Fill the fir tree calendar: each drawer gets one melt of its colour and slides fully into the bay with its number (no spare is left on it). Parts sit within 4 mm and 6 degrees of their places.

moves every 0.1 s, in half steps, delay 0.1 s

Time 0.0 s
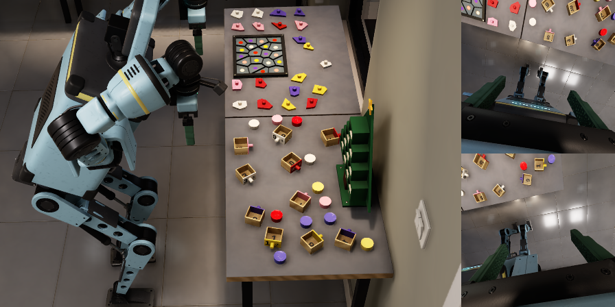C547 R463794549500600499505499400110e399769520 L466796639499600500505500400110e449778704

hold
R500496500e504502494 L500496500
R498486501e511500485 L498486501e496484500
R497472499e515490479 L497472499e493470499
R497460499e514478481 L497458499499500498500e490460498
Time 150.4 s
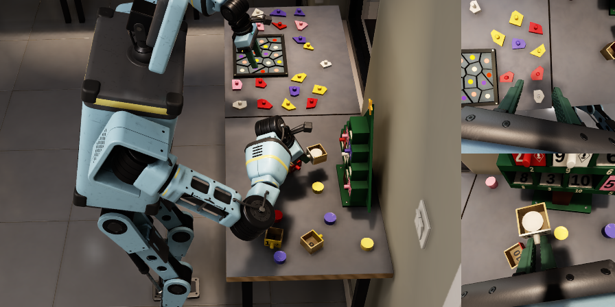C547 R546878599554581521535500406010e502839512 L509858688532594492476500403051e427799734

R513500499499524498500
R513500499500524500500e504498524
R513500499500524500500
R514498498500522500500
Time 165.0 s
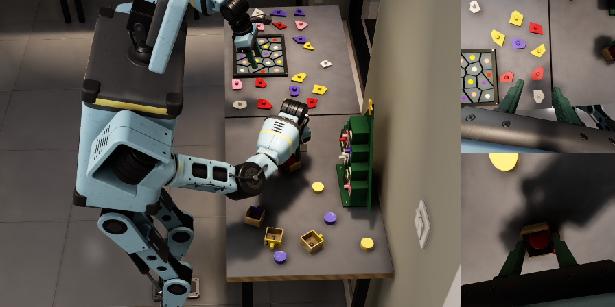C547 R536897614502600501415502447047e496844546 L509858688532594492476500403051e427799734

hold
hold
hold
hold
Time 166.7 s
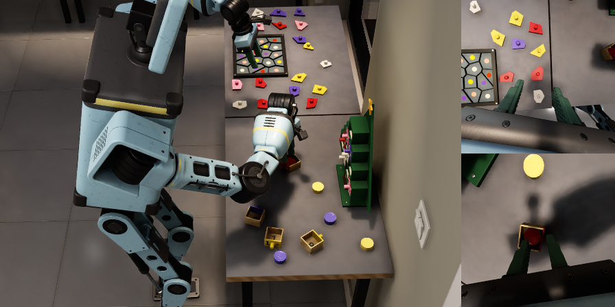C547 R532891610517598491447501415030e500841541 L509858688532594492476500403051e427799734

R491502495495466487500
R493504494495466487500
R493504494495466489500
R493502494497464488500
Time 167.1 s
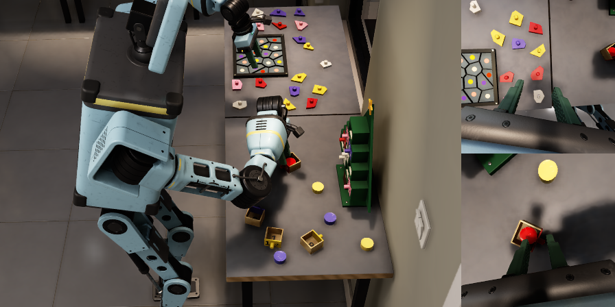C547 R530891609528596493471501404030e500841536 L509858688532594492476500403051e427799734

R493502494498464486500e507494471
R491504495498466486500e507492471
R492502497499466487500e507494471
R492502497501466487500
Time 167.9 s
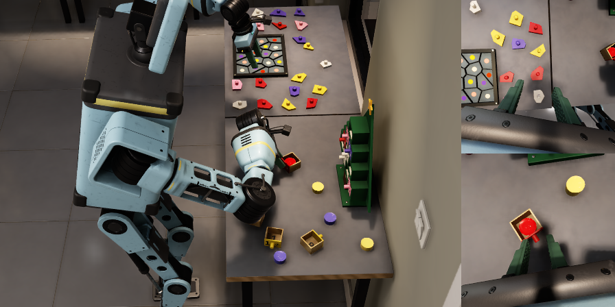C547 R526892607547587512524500403030e502840522 L509858688532594492476500403051e427799734

R490502498505466487500e504488462
R491500499504466488500
R491502499505474491500
R494502500504482494500
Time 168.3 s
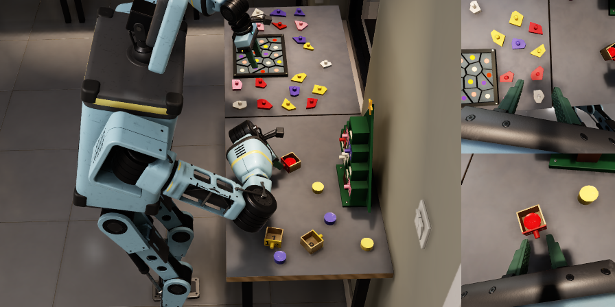C547 R524893607550582527548500412030e503838515 L509858688532594492476500403051e427799734

hold
R500500500
hold
hold
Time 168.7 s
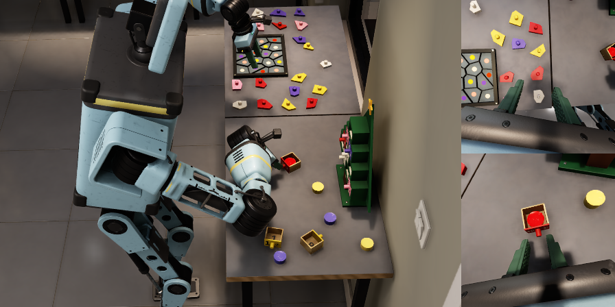C547 R523893607550581531553500415030e503838514 L509858688532594492476500403051e427799734

R508518503501498502500
R516536506501496502500
R519538509
R517530510
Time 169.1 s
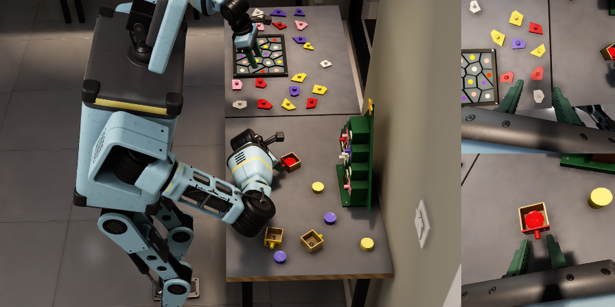C547 R526899608549581532554500416030e502840515 L509858688532594492476500403051e427799734

R509518507
hold
hold
R500498500500500500478
hold
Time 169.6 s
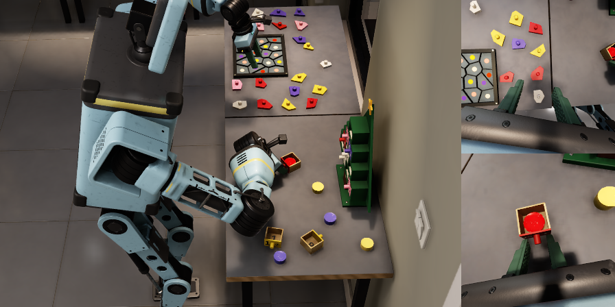C547 R527901609549581532554500416030e501841516 L509858688532594492476500403051e427799734

hold
R500500500
hold
hold
R500482500500500500497e509486501
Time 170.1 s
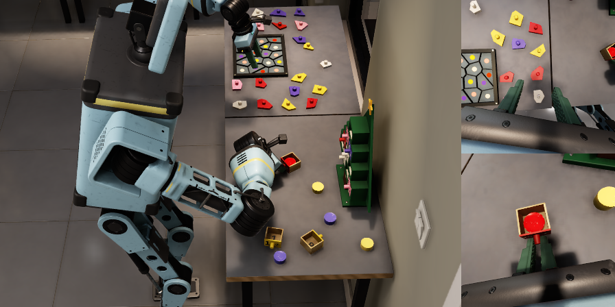C547 R527901609549581532554500416010e501841516 L509858688532594492476500403051e427799734

R502460499
R503442497500502500500
R506438493498504501500
R516450482498510501500
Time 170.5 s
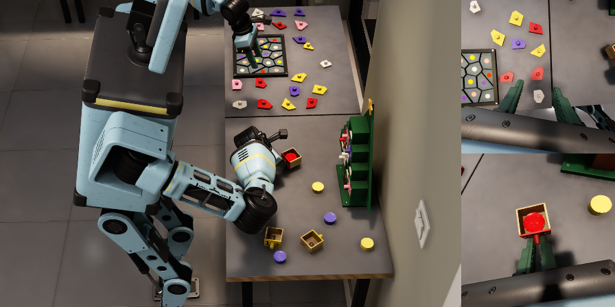C547 R528892608549581531553500415010e504835515 L509858688532594492476500403051e427799734

R529466471500518500500e507480486
R539476458500526500500e505484481
R548478450500532500500e502488480
R552482444500534500500e500490478
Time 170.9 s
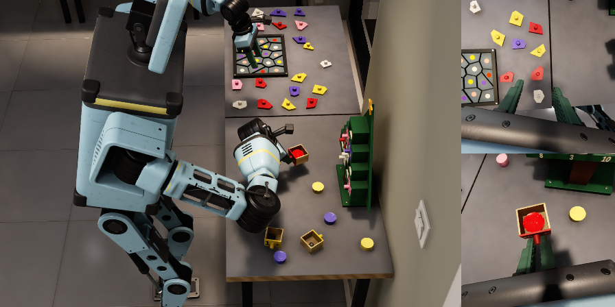C547 R535884601553581523540500408010e505832511 L509858688532594492476500403051e427799734

R552480444499534498500e500490478
R551482444499532498500e501490482
R549484447500530500500
R550484458500524500500
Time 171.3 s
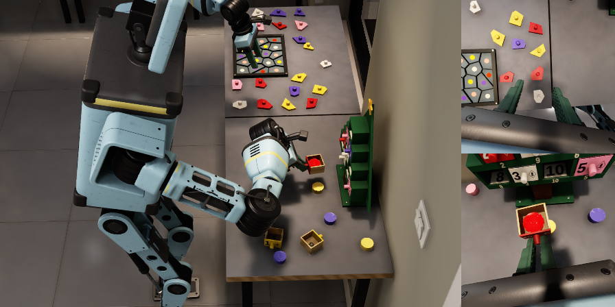C547 R546880589558581509516500401010e505830507 L509858688532594492476500403051e427799734

R550488470500518500500
R545494483500512500500
R534496494
R518498501
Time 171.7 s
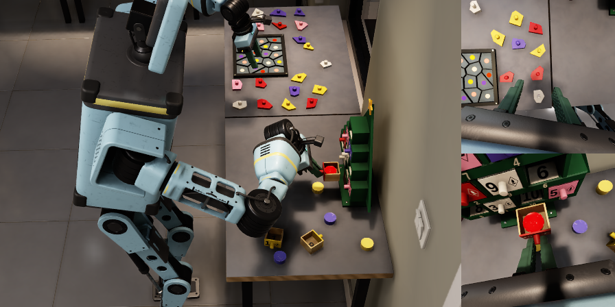C547 R556878583558581503504501400010e506828507 L509858688532594492476500403051e427799734

hold
R500500500
hold
hold
R507502501499500498500
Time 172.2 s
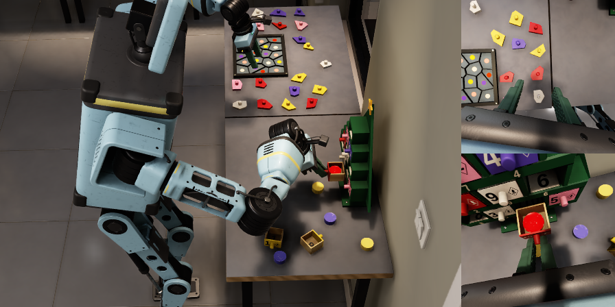C547 R558878583558581503504500400010e506828507 L509858688532594492476500403051e427799734

R513502501
R517500499
R522498500e506490504
R529500501e506488508
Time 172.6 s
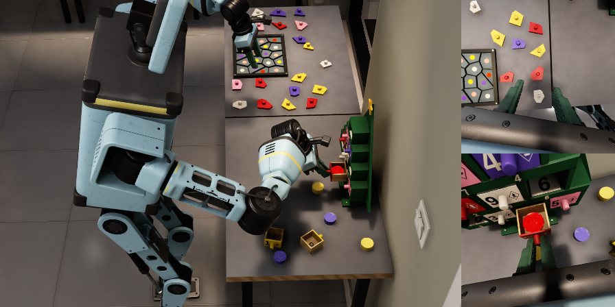C547 R561878583559581502504500400010e507827508 L509858688532594492476500403051e427799734

R535500501
R539500501
R539502501
R532500500
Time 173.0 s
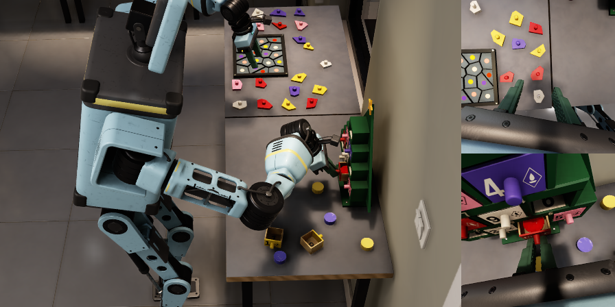C547 R569878584559581502504500400010e508826511 L509858688532594492476500403051e427799734

R522498500
hold
R503500501500500500514
hold
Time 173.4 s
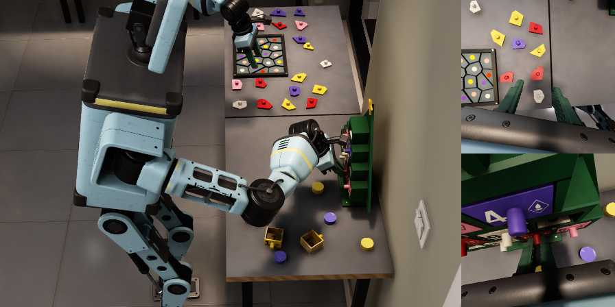C547 R572878584559581502504500400009e508826512 L509858688532594492476500403051e427799734

hold
hold
hold
hold
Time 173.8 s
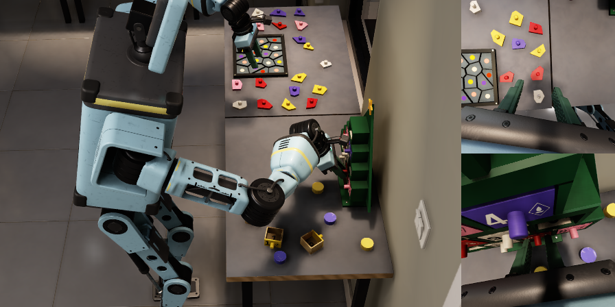C547 R573878584559581502504500400024e508826513 L509858688532594492476500403051e427799734

hold
R480492500
R461486499500500500527
R459492500500504504500
R464504502500508511500e503498501
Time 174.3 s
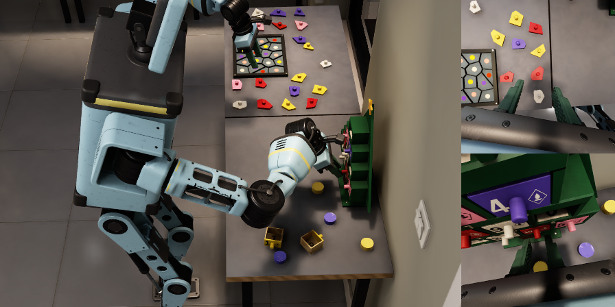C547 R567876584558581502504500400038e507826510 L509858688532594492476500403051e427799734

R472520505501512519500
R477534507499514524500
R478540509501518528500
R478540509503518529500
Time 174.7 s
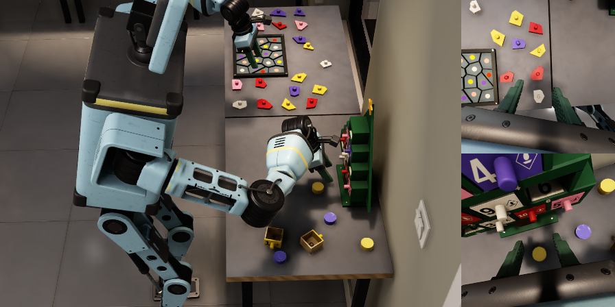C547 R561882585546589497494500400051e508828515 L509858688532594492476500403051e427799734

R478538509505518528500
R478538509504518526500
R484528509504514520500
R490520506503508512500
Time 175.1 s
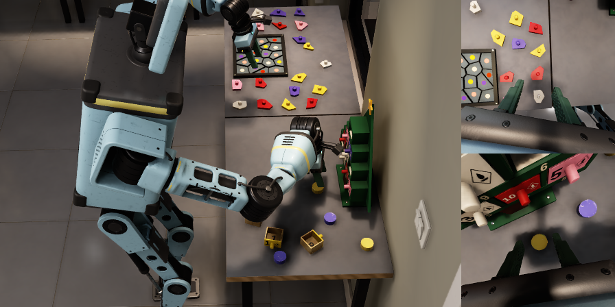C547 R557890587526596495480501402051e506832521 L509858688532594492476500403051e427799734

R494508502500504506500
hold
hold
hold
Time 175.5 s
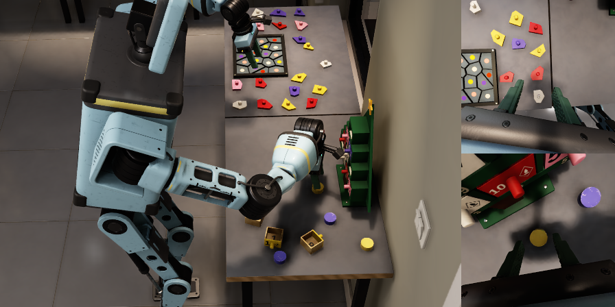C547 R556892587522598495478500403051e506832522 L509858688532594492476500403051e427799734

R503518501
R503536501
R500542500
R502532499502500499500
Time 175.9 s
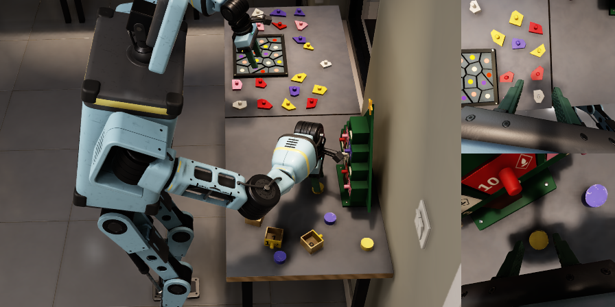C547 R556898588522598495478500403051e505835524 L509858688532594492476500403051e427799734

R500518500
hold
hold
R502500499500500500483
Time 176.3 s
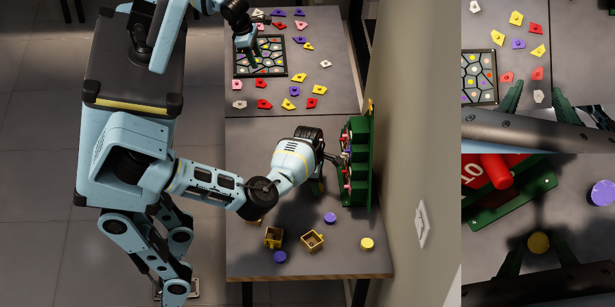C547 R556900588522598496478501403051e504836524 L509858688532594492476500403051e427799734

hold
hold
hold
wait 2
R498478501e507484495
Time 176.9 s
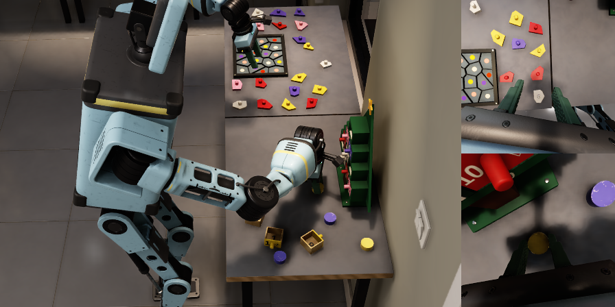C547 R556900588522598496478501403035e504836524 L509858688532594492476500403051e427799734

R499456498
R500444489500504500500
R495450478498508501500
R492464456498516501500
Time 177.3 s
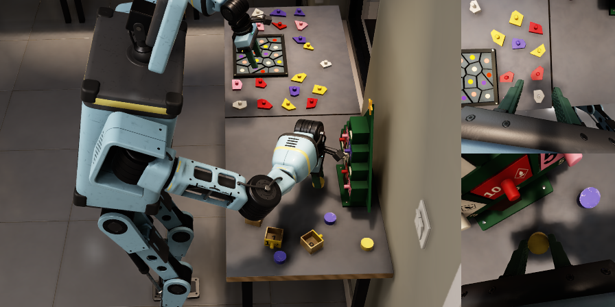C547 R556889585522597495475501403035e506831520 L509858688532594492476500403051e427799734

R488486434500526500500
R486498419500532500500
R485502413500534500500e486502430
R487502410500534500500
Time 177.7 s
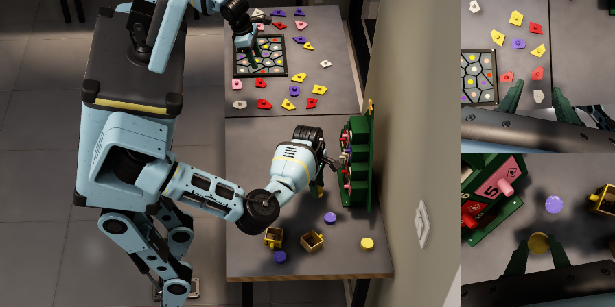C547 R553888569520597491454501411035e504832506 L509858688532594492476500403051e427799734

R485500411500534500500
R485500413500534500500
R485502413499534503500
R485502413499532503500
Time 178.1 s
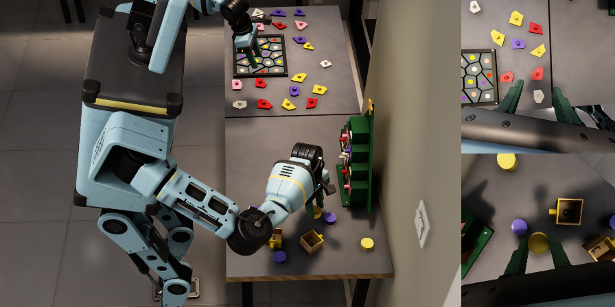C547 R550888549517598487433502426035e498833492 L509858688532594492476500403051e427799734

R486502419500530500500e472494442
R489500437500524500500
R493498457500516500500
R496500480500508500500
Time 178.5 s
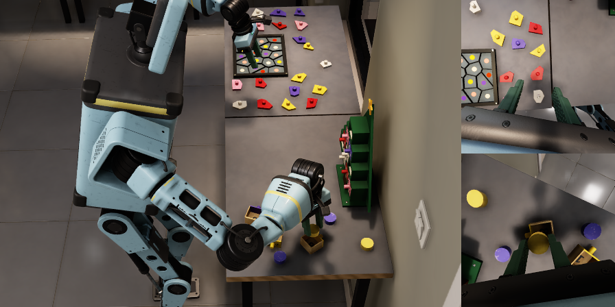C547 R547888535514598484420502439035e493832482 L509858688532594492476500403051e427799734

hold
R500500500
R500500500498500501500
hold
hold
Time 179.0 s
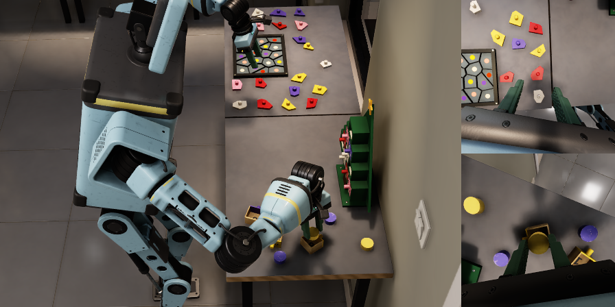C547 R547888535514598484420501440035e493832482 L509858688532594492476500403051e427799734

R501514497
R501528497502500499500
R502532499
R502526499
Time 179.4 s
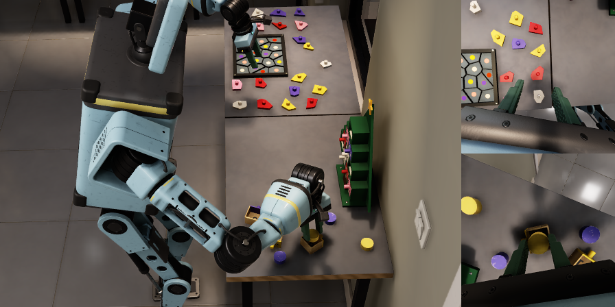C547 R547892534514598484420502440035e492834482 L509858688532594492476500403051e427799734

R498516501
R498506501
hold
R500500500500500500510
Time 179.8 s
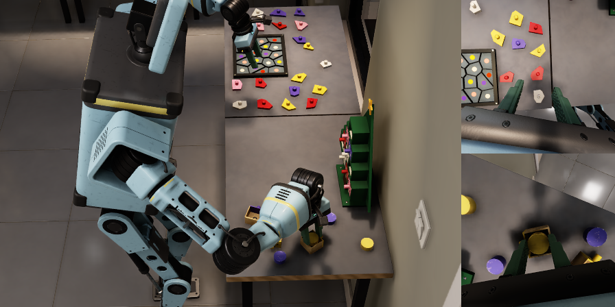C547 R547895534514598484420502440035e492835482 L509858688532594492476500403051e427799734

hold
hold
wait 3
R502496499
R502494499500500500517
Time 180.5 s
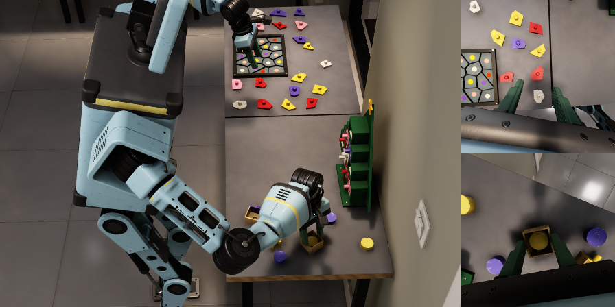C547 R547895534514598484420502440045e492835482 L509858688532594492476500403051e427799734

R500496500
hold
hold
hold
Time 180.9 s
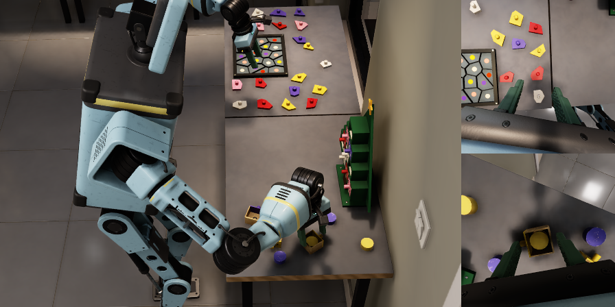C547 R547894534514598484420502440062e492835482 L509858688532594492476500403051e427799734

hold
R497514503
R496526506498502501500
R495520504
hold
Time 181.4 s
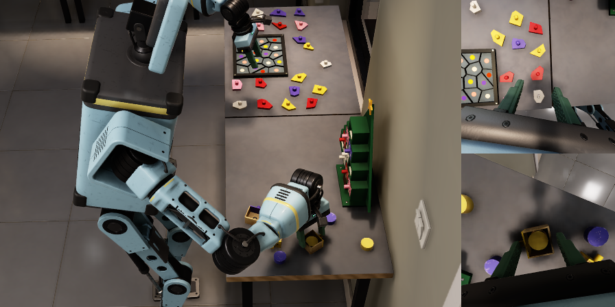C547 R547897535513598483419501441062e492837483 L509858688532594492476500403051e427799734

R500500500
R500500500500500500481
hold
hold
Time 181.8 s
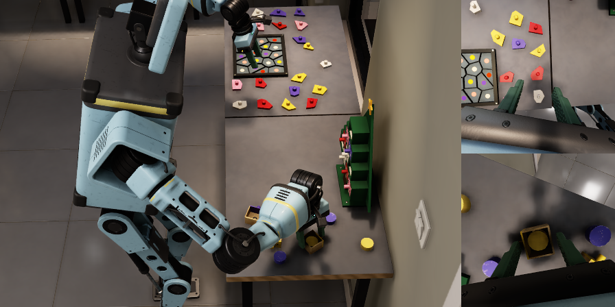C547 R547898535514598483419501441053e492837483 L509858688532594492476500403051e427799734

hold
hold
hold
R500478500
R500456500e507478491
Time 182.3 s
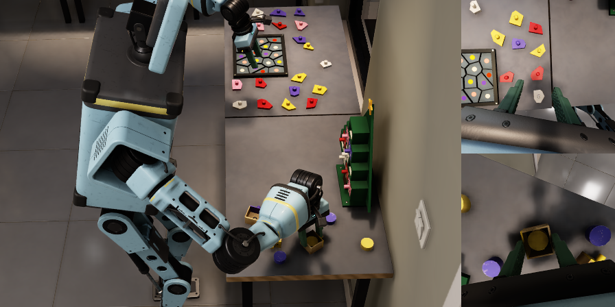C547 R546896535514598483419501441047e492836483 L509858688532594492476500403051e427799734

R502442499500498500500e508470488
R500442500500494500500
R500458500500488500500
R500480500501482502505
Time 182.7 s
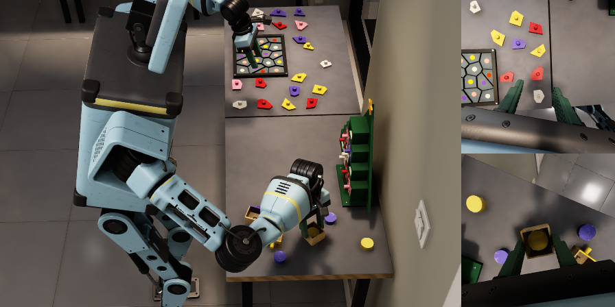C547 R546885535515598484422501437047e493831481 L509858688532594492476500403051e427799734

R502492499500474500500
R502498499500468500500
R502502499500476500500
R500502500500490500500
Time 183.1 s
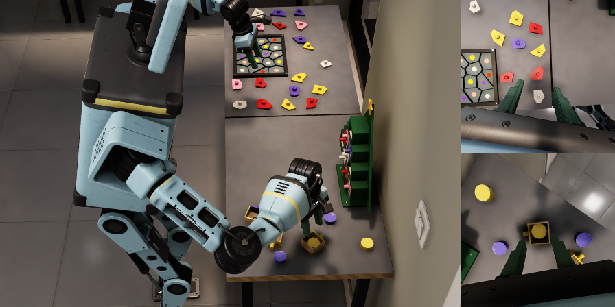C547 R547884535517598487436501423042e492829479 L509858688532594492476500403051e427799734

hold
R500500500
R500502500503502503520
R501508497508508508500
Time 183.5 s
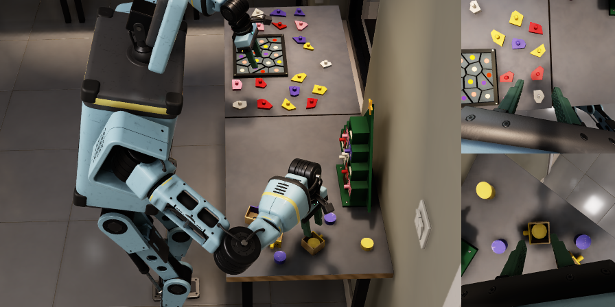C547 R547884535517598488436501423049e492829479 L509858688532594492476500403051e427799734

R500516496512514512500
R503520497515518515500
R503520497515516515500
R501516497514512512500
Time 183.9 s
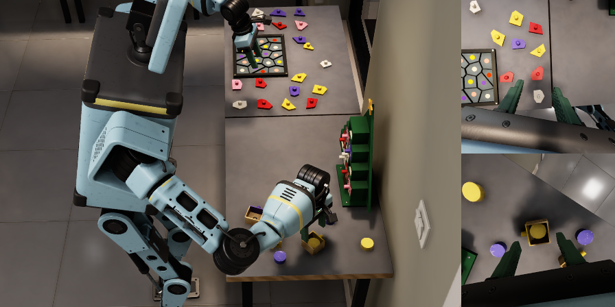C547 R547888534505600497428501431062e491831479 L509858688532594492476500403051e427799734

R499510498509508507500
hold
hold
hold
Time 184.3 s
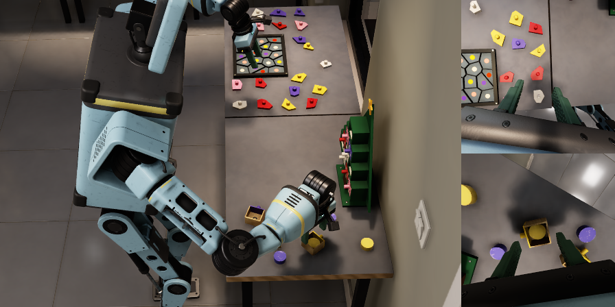C547 R547889534502600501425502434062e491832479 L509858688532594492476500403051e427799734

R500520500
R500538500
R500542500
R503532501500500500500
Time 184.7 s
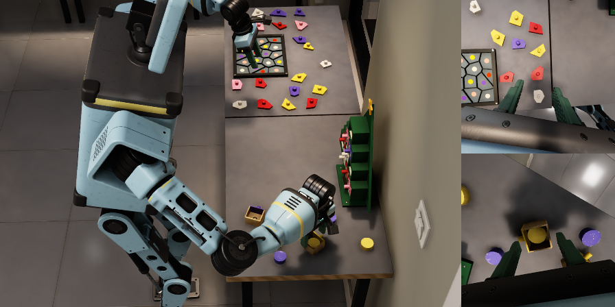C547 R547895534502600501425502434062e490835480 L509858688532594492476500403051e427799734

R501518502
hold
hold
R499500498500500500481
hold
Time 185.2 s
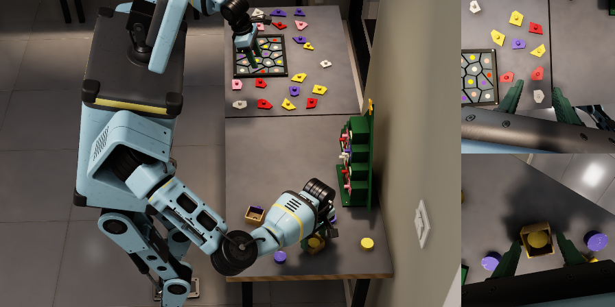C547 R547898534502600501425502434062e490836481 L509858688532594492476500403051e427799734

R500500500
hold
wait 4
R502498499
hold
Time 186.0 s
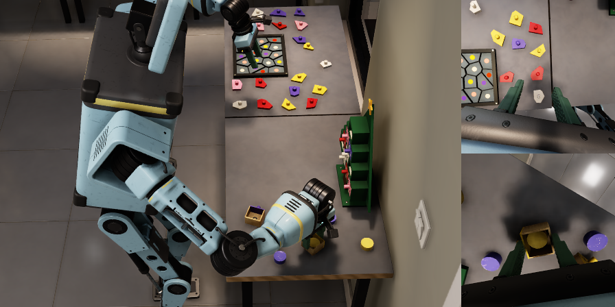C547 R547898534501600501425502434047e490836481 L509858688532594492476500403051e427799734

hold
hold
R500488500
R500478500500498500500
R500484500500480500500
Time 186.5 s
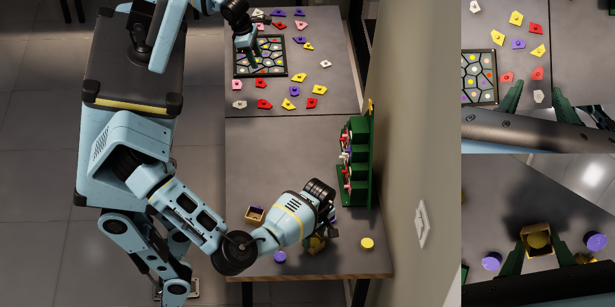C547 R548896534502600501425502433047e490835480 L509858688532594492476500403051e427799734

R500496500500460500500
R500500500500436500500e507484497
R500498500500418500500
R500498500500410500500
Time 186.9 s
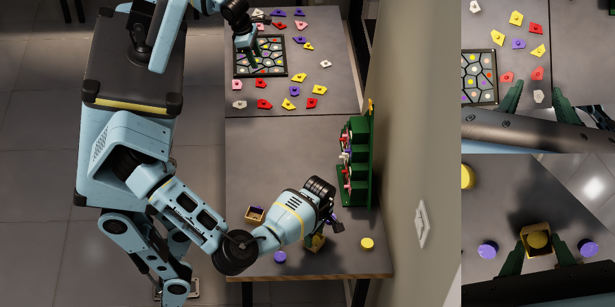C547 R548894534502600501455501411047e491832480 L509858688532594492476500403051e427799734

R500500500500408500500
R502500499500406500500
R502500499500410500500e508484499
R500500500500428500500
